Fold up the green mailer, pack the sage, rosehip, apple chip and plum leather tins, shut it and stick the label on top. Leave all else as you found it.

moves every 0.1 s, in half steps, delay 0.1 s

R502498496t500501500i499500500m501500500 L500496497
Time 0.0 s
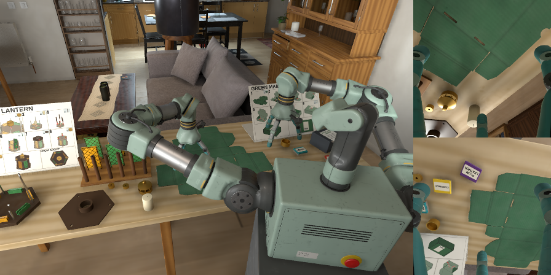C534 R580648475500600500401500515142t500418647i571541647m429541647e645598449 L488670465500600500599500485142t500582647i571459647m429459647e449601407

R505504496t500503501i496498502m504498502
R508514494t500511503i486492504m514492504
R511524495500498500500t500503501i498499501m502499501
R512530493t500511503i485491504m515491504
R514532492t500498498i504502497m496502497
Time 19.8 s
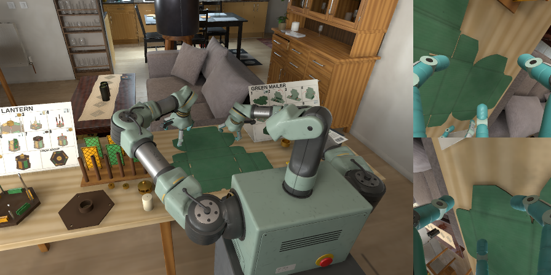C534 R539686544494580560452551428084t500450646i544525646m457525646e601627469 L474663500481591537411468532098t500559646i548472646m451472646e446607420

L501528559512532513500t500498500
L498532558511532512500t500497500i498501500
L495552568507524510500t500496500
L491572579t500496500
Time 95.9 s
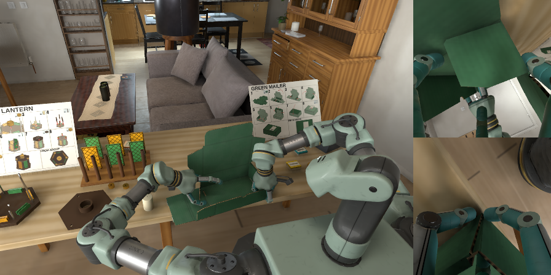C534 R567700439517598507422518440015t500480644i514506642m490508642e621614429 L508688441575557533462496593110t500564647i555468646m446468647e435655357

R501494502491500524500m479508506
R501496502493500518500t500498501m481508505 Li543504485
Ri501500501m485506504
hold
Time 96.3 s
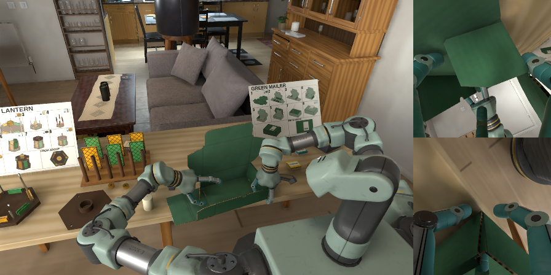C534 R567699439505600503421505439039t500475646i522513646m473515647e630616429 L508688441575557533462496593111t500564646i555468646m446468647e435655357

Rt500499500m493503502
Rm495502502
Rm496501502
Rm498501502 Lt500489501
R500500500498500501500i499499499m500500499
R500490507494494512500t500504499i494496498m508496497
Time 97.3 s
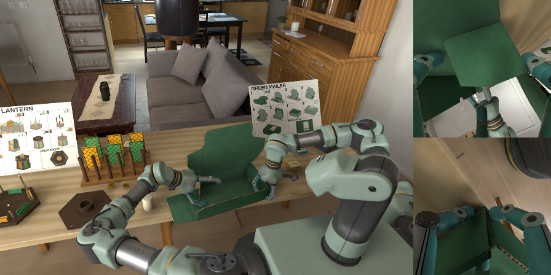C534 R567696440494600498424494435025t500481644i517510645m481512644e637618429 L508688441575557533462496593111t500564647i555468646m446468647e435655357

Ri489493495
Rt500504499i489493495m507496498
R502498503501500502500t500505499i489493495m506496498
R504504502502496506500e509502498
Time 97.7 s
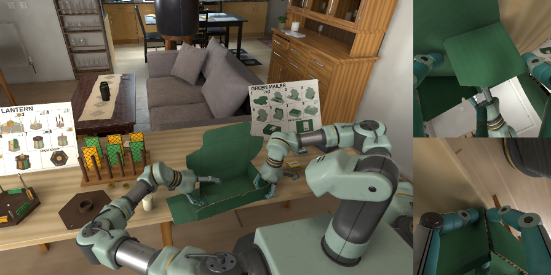C534 R567696441492600497425492434012t500486643i513508644m488507642e638618428 L507688441575557534462496592111t500564647i555468646m446468647e435655357

R504510499504494512500t500505498i489493494
R506516498505492516500
R505518496506494518500
R503514498505496514500i492493495
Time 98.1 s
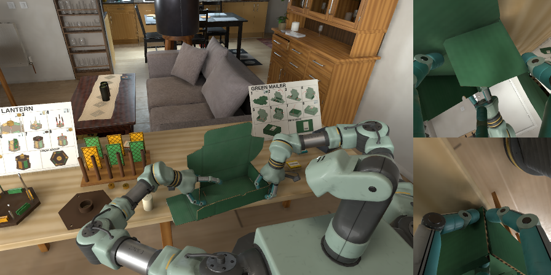C534 R567697440485599498428488432009t500488643i510508644m490507642e643620428 L507688441575557533462496593111t500564647i555468646m446468647e435655357

Rm505496497
Ri495493497
hold
hold
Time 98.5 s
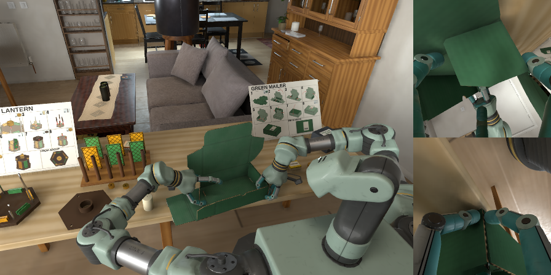C534 R567698440481598500429486431008t500488642i509507643m490507642e645621427 L507688441575557533462496592111t500564647i555468646m446468647e435655357

R500506500507500502500t500511495i486488491m513490491
R498506501515498507500t500520488i476483480m523484481
R498506501520498507500t500521487i475482478m524483479 Lt500488500
R497506502522500509500i476483479 L500518497507504502500
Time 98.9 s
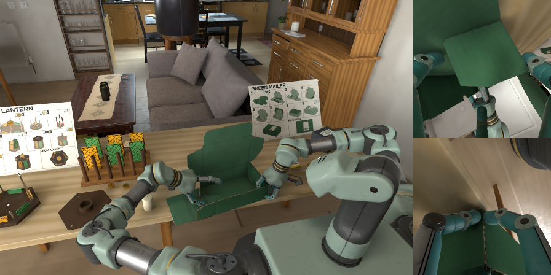C534 R567698440478597506430489429005t500489642i508506642m491507642e647622427 L507688441575557533462496592111t500564647i555469646m446468647e435655357

R497504502516500505500i477483480 L498518501499504498500
L496518505489504495500
Rt500520486 L495518511480504493500i541504485
L493518510480504493500
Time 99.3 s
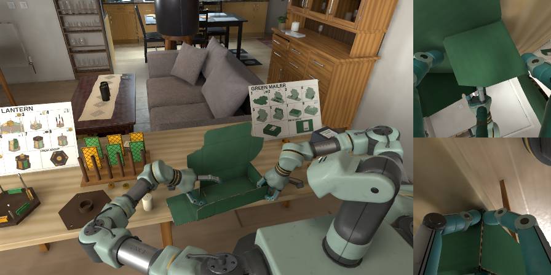C534 R567698440476596512431492429005t500489642i508506642m491506642e648622426 L507688441577557530462502593111t500563646i559471646m446468647e436655358

L491510504485504496500
L479498495t500497501i514501497m501501500
L444486481t500497501i493499502m505503501
R498504501i478483481m524483478 L413476469499498498500t500489500i474505503m518511500
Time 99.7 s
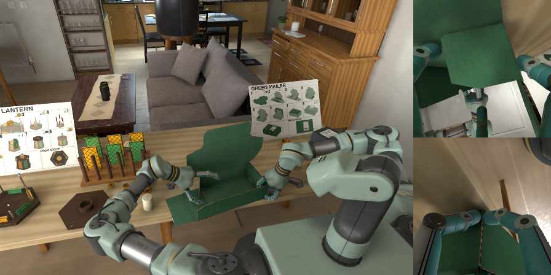C534 R567698441476596512431492428005t500489642i508506642m491506642e648622426 L506687443579557524463513592111t500558647i565473645m446469647e438655362

L415464468485482493500t500476497i457515498m533519495
L444458474466466488500t500468493i451522489m541524487
Ri479483482m524483478 L473454480453454483500t500510500i506494499m489494500
L489458485455458483500
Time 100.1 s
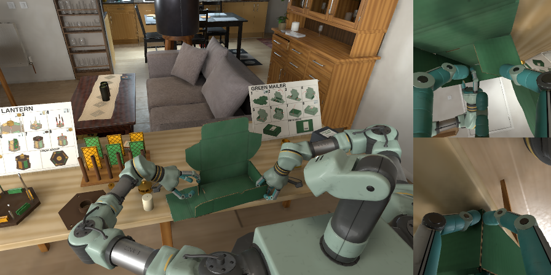C534 R567698441476596513431493428005t500489642i507505642m490506642e648622426 L493682438578556527453524585034t500531643i520489642m481489641e433651354

L496472491
L499486496488488497500
Ri480482483 L502496499497498500500
hold
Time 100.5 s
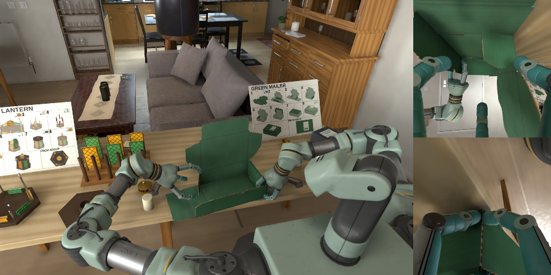C534 R567698441476596513431493428004t500489642i507505642m490506642e648622426 L491678437577556530443540572093t500556647i547473647m453473647e431648351

hold
R502498499 L502498499500500500500
hold
Rt499521486i481482483m524482477
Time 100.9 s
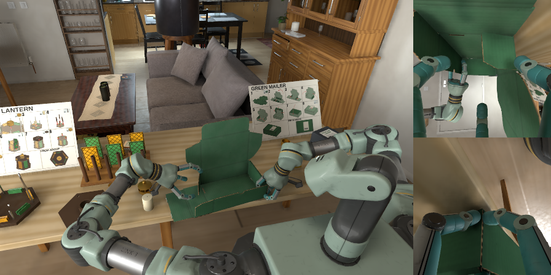C534 R567698441476596513431492428004t500489642i507505642m490506642e648622426 L491678437577556529443541572094t500556647i548472647m452472647e431648351

hold
L503496498
Ri483483485m523483479
R504500499t499516490i489487491m517486485 L505492496497498500500
R504502499501500502500t499514492i492488493m515487487 L504488495494494499500t500498500i498501500m501500500
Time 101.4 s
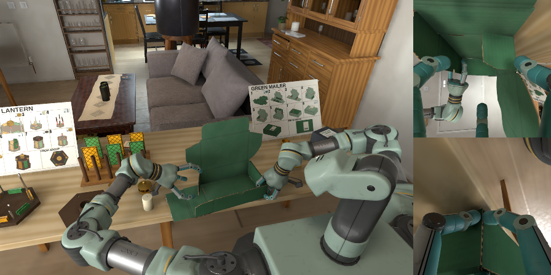C534 R567698441477596513430493429004t500489642i507505642m490505642e648621426 L491678437577556530443541571095t500556647i548472647m452472647e431648351

Rt499515491i491487492m516486486 L502476489481480494500t500496500i496502500m503502500
Rt499518489i487486490m520485483 L498464487466466488500t500499500i499500500m500500499
Rt499521486i484484486m523483479 L501456487453454483500t500499500i498501500m502501500
Rt499523484i482483484m525482476 L506458488449450481500t500488499i484509498m515509498
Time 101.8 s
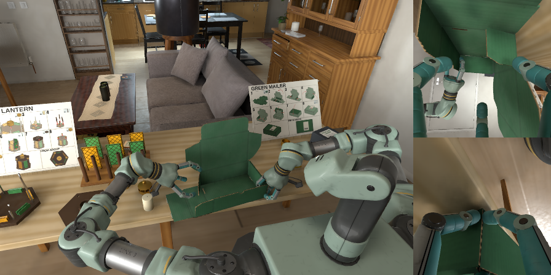C534 R567698441476596513431492428005t500488642i507505642m490505642e648622426 L491675436576557532438549562090t500553647i546474647m454473647e430646349

Rt499523484 L517464493452454485500t500496500i496503500m504502500
Rt499522485i483483485 L526472495459460491500t500498500i498502500m502501500
Rt499522485 L539482499464468494500t500499501i502499501m499499501
R504502499t499523484 L551490502468472496500t500498500i499501500m502501500
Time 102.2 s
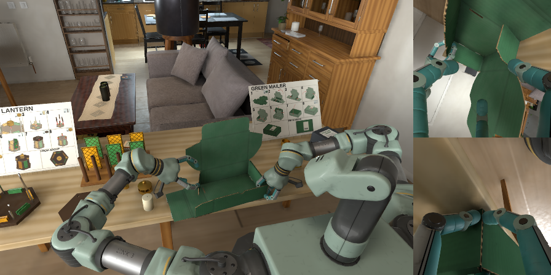C534 R567698441476596513431492428004t500489642i507505642m490505642e648622426 L494669435571560536431568523077t500548647i539478646m460477647e429641348

Rt499523484 L558496505469474495500t500495500i497501500m504502500
L562500507470474497500t500495499i494503499m506504499
L562500507470474497500t500499500i499500500m501501500
L562502507470474497500t500497500i496502500m504502500
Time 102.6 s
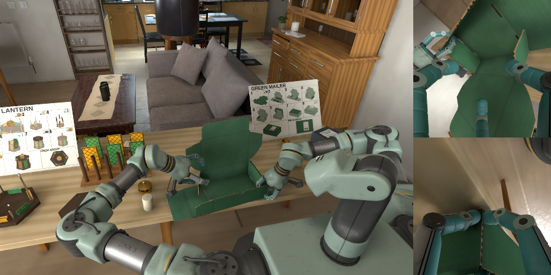C534 R567698441476596513431492428004t500489642i507505642m490505642e648622426 L503669436567565535431572499067t500543646i536479646m464479646e431639354

Rt499523484i484483486 L563502508470474497500t500487498i486508497m515508497
Rt499523484 L561502509470474497500t500495500i496502500m504502500
Rt499523484 L562502514473478500500t500496501i498501501m502501501
Rt499523484 L563502516480486503500t500497500i496502500m504503500
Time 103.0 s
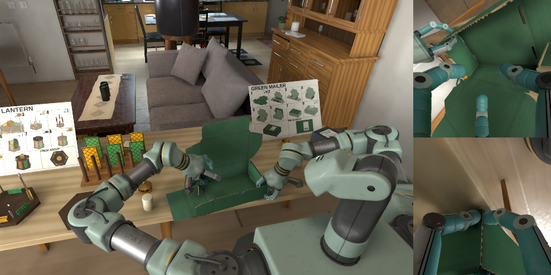C534 R567698441476596513431492428004t500489642i507505642m490505642e648622426 L513669437563570533434571476051t500535646i528483645m472483646e435637363

Rt499523484i485483487 L564504520486494505500t500500501i501500501m500500501
Rt499523484 L562504524492500509500t500496499i496503499m505503499
Rt499523484 L563504528494502509500t500487496i486509494m514508494
Rt499523483m525481475 L564504530495504511500t500495500i497502500m503502500
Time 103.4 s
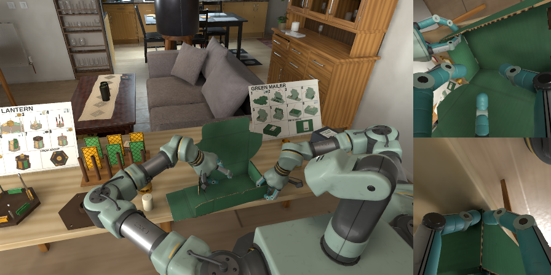C534 R567698441476596513431492428004t500489642i507505642m490505642e648622426 L522671440560574530433567468048t500534647i528484646m473484646e441636371

Rt498523483 L564504530497504510500t500498501i499500502m500500502e553480563
Rt498523483 L563504528497504510500t500501501i501499502m500500502e557480560
R503502498501500502500t498523484i486483488 L561504529497504510500t500489496i487508494m514508494
Rt498523484 L561504529495506511500t500496501i497502501m503502501
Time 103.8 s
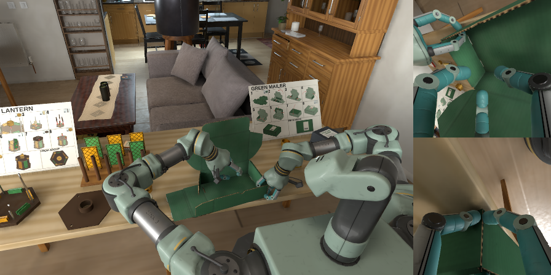C534 R567698441476596513431492428004t500489642i507505642m490505642e648622426 L533672445556578526429562468036t500527646i522487646m478487646e450633381

Rt498523484 L562506531495506511500i499500502m500500502
Rt498523484 L563506528495504511500t500500502i502499503m497498503
Rt498523483 L564508530497504510500t500496500i498501501m501500501
Rt498523484 L562510531497502510500t500495498i494503497m506504497
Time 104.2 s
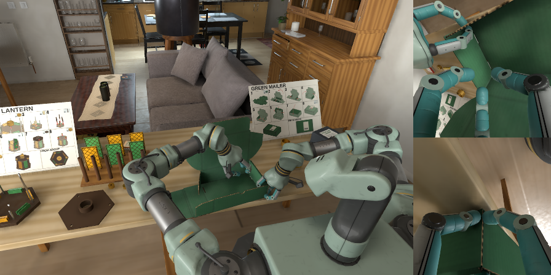C534 R567698441475596513431492428004t500489642i507505642m490505642e649622426 L543673451552582522424557468026t500523647i518490646m483490646e461630390

Rt498523484i487483489 L562516531497502510500t500499500i500500501m500501500
Rt498524484 L561520532497500510500t500497501i498501501m502501501
Rt498524483 L548516525498500507500
Rt498524483m525481474 Lt500498499i496502498m503502499
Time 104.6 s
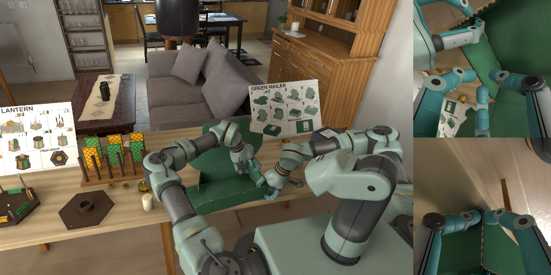C534 R567698441475596513431492428004t500489642i507505642m490506642e649622426 L554676456548586520421552468019t500519646i515491647m485492646e473629398

Rt498524483 Lt500487494i482510490m517510490
Rt498524483 L500498497t500499500i500501500m501500500
Rt498523483i488484489 Li504498503
Rt498523483 Lm494496504
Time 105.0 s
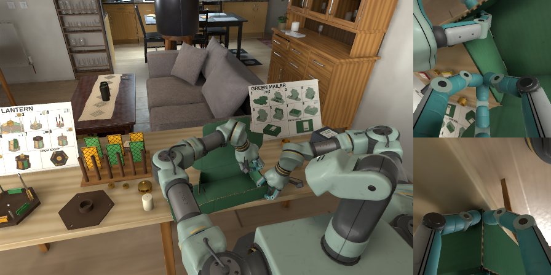C534 R567698441475596513431492428004t500489642i507505642m490506642e649622426 L557677458546587519420550468001t500510644i507497643m493497643e477629400

Rt498523483
Rt498524483m525480474 Li501499500
Rt498523483i488484490 L498498497
Rt498523484
Rt498523484i489484490
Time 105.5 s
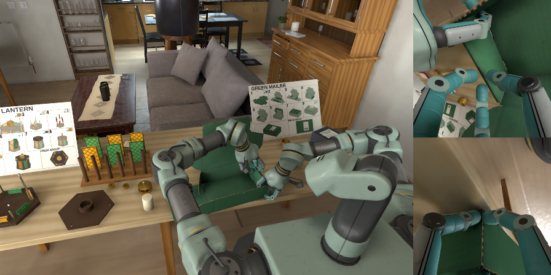C534 R567698441475596513431492428004t500489642i507505642m490506642e649622426 L557678458546586519420550468013t500515646i513493646m487493647e477629400

Rt498523484
Rt498523484
Rt498523484
Rt498523484 L500500500
Rt498523484 L503508508500504500500
Rt498523484i490484491 L507520512500508500500
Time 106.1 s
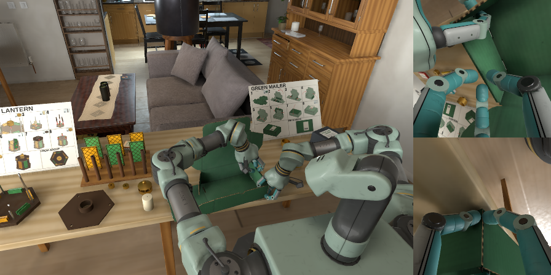C534 R567698441475596513431492428004t500489642i507505642m491506642e649622426 L557678458546586519420550468014t500515646i513492646m487493647e477629400

Rt498523484m525480473 L505530511
Rt498523484 L504534505
R500502497t498524483 L502534499m499500500
Rt498524483 L500536497
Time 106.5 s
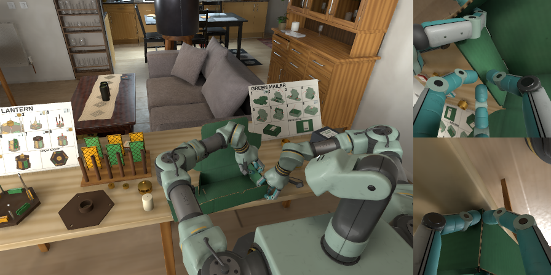C534 R567698441475596513431492428005t500489642i508504642m490505642e649622426 L558682460547586518419551471015t500515646i513490646m488491647e479632401

Rt498523483
Rt498523484 Li501504500m498504500
Rt498523484i491485492 Lm499505500
Rt498524483 Lm499506500
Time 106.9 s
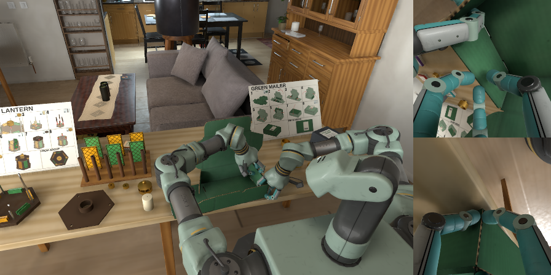C534 R567698441475596513431492428005t500488642i508504642m490505641e649622426 L558683460548585519419552471018t500515646i513487646m487487646e479633401

Rt498524483 Li500507501m499507500
Rt498524483 L499526496i500508501
Rt498524483 L499526496496500505500i500509501m499508500
Rt498524483 L498526497m499509500
